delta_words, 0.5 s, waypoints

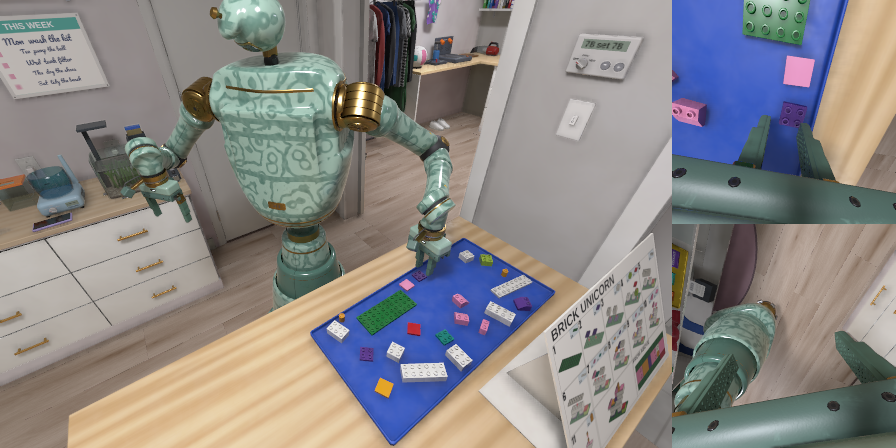R -538 538 796, 1 100 3, -95 0 32, 110. L 235 632 632, 1 100 -1, -52 1 86, 31. Base. Camera 686, -2 60 80, 100 3 0

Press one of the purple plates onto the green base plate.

R right 0 L left 5 down 28 away 8 ccw 1 B500500500
